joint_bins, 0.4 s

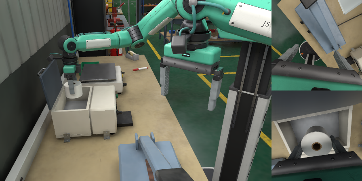R joints 0 50 11 83 49 -94 32, 455 -659 200, 1 -1 -100, -71 -70 0, 79. L joints 70 12 -70 90 70 -105 72, 578 -22 400, 0 0 -100, 0 -100 0, 110. Torso joints 889. Camera 1009 174 634, -70 -57 -43, -63 78 -1

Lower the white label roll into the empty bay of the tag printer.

132 119 118 111 120 145 122 159 128 128 128 128 128 128 128 255 128
